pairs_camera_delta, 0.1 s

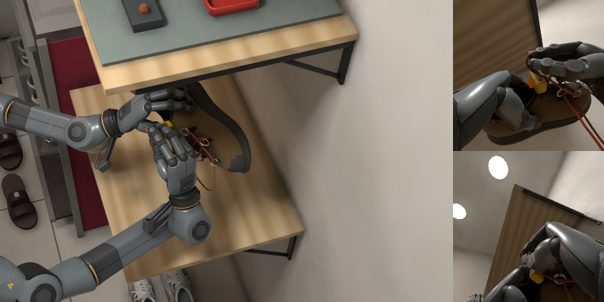R -144 -37 1532, -49 -86 12, 38 -34 -86, 0, tips 19 38 123, 24 55 126, 6 53 124, -14 43 56. L -96 -75 1606, 96 8 25, -24 64 73, 58, tips 17 -9 124, 27 -81 125, 6 -85 125, -16 -88 121. Camera 1558, 5 -59 -81

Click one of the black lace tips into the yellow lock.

R: position x=+5 y=-1 z=+2 rotation rx=-0.1 ry=-0.3 rz=+0.1 thumb thumb_x=+3 thumb_y=+32 thumb_z=-16 index index_x=-2 index_y=-22 index_z=-10 middle middle_x=+0 middle_y=-15 middle_z=-8 ring ring_x=+0 ring_y=+0 ring_z=+0 | L: position x=-5 y=+1 z=-7 rotation rx=+0.0 ry=+1.4 rz=+0.2 grip=-15 thumb thumb_x=+6 thumb_y=-51 thumb_z=-16 index index_x=+0 index_y=+27 index_z=-6 middle middle_x=+0 middle_y=+15 middle_z=-2 ring ring_x=-6 ring_y=+6 ring_z=+0
